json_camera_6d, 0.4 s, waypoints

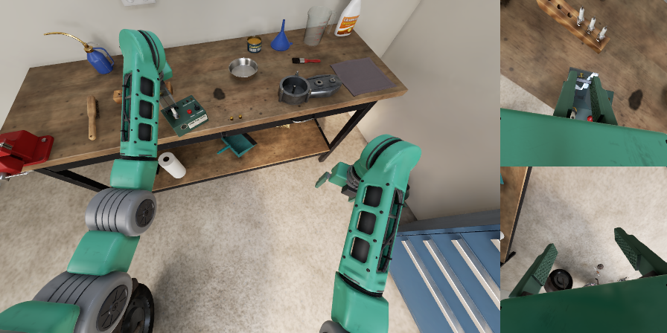R 287 84 565, 0 42 91, 90 40 -18, 104. L -348 -301 623, -38 -11 92, 79 -56 26, 24. Camera 1497, 0 -42 -91
{"right": {"position": [0.287, 0.084, 0.565], "rotation": [0.437, -0.816, 0.378, 0.900, 0.396, -0.184], "gripper": 0.104}, "left": {"position": [-0.348, -0.301, 0.623], "rotation": [-0.485, -0.822, -0.297, 0.787, -0.559, 0.261], "gripper": 0.024}}

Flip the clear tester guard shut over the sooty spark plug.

{"right": {"position": [0.287, 0.084, 0.565], "rotation": [0.436, -0.816, 0.378, 0.900, 0.396, -0.184], "gripper": 0.104}, "left": {"position": [-0.342, -0.295, 0.617], "rotation": [-0.486, -0.822, -0.298, 0.787, -0.560, 0.261], "gripper": 0.020}}
